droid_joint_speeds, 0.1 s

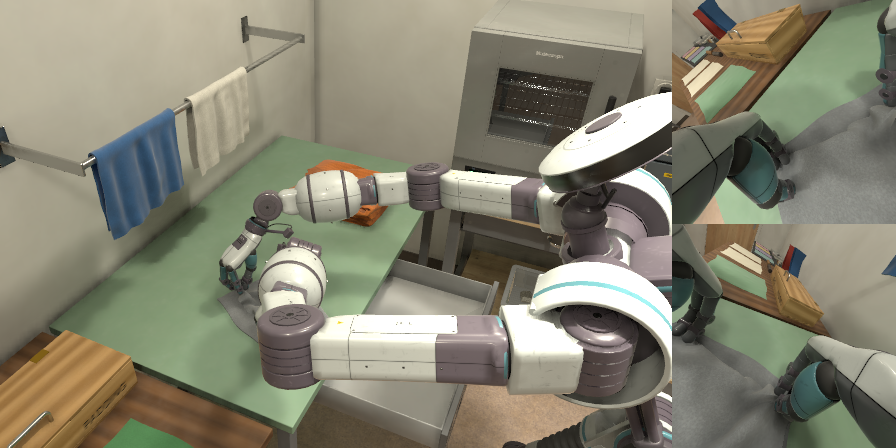R joints 96 23 -80 54 100 -52 -43, 928 -61 854, 2 2 -100, 45 89 3, 0, tips 22 45 154, 31 65 156, 7 64 154. L joints 108 23 -105 90 68 -89 137, 742 32 831, -10 -22 -97, -40 -88 24, 26, tips 21 -34 153, 30 -80 154, 6 -81 154. Torso joints 468. Base. Camera 171 953 1938, 34 -75 -57, -91 -42 1

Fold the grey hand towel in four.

[-0.04, -0.04, 0.01, -0.05, -0.01, 0.03, -0.03, 1.00, 0.000, 0.000, 0.000, 0.000, 0.000, 0.000, 0.000, 0.000, 0.000, 0.08, 0.03, -0.09, -0.04, 0.06, 0.09, -0.06, 0.74, 0.000, 0.000, 0.000, 0.000, 0.000, 0.000, 0.000, 0.000, 0.000, -0.003, 0.000, 0.000, 0.00]
